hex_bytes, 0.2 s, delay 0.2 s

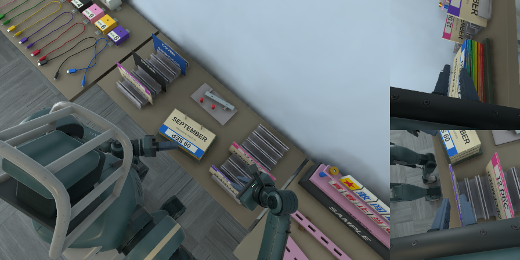R 179 859 111, -36 86 35, 69 0 72, 20. L -38 962 266, 99 10 11, -9 99 -7, 20. Base. Camera 1807, 4 95 32, 100 -4 0

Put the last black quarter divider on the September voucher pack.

800800800800800800D237FF6FD87A6D37D871BD22800800800
